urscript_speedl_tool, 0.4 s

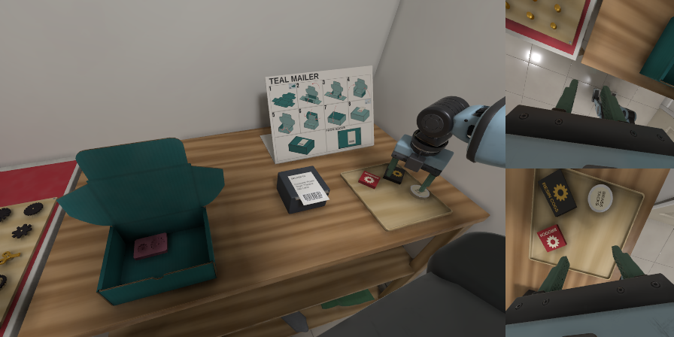R 427 456 464, 12 99 10, 70 -1 -71, 76. L -426 427 82, -6 99 14, 91 0 41, 41. Base. Head -24 42. Camera 1361, 0 67 74, 100 0 0

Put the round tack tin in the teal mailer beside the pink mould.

speedl(in_tool([0.186, 0.081, 0.042, -0.05, 0.01, 0.31]), a=5) # right
rq_move(87) # right
speedl(in_tool([0.000, 0.000, 0.000, 0.00, 0.00, 0.00]), a=5) # left
rq_move(160) # left
set_base([0.000, 0.000, 0.000])
set_head([0.00, 0.00])
